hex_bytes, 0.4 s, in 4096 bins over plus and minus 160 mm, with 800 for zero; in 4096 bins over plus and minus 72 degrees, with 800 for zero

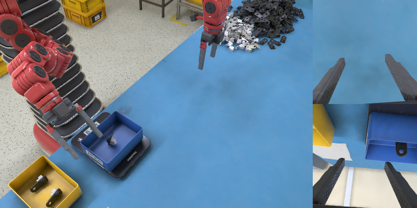R -200 655 422, 62 61 -48, 61 0 79, 79. L 191 674 812, 0 100 0, 61 0 80, 80. Camera 762, 0 75 66, 100 1 0

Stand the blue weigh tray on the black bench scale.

79B7E871C8067E17FD000800801800800800800000
